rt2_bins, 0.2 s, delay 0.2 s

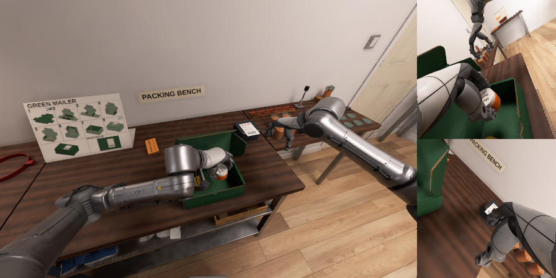R 630 -321 934, 1 0 -100, 87 49 1, 85, tips 10 0 134, 25 101 136, 6 102 135, -12 102 132. L 497 -66 904, 16 -20 -97, -60 76 -26, 50, tips 13 -14 134, 25 -77 136, 6 -84 135, -11 -79 131. Base. Camera 139 -4 1387, 75 -2 -66, -3 -100 0

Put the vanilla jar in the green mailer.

0 128 128 128 128 128 128 45 128 128 128 128 128 128 128 128 128 128 128 128 134 128 117 128 127 152 168 128 128 128 128 128 128 128 128 128 128 128 128 128 128 128
